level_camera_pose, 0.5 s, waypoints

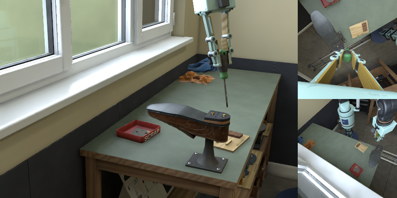R 258 278 1331, 19 97 -15, 88 -9 47, 31. Base. Camera 1429, 1 31 95, 100 -2 0
R564569583519597485588491547031 B500500500

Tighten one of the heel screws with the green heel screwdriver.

R567564564502600499552500585000
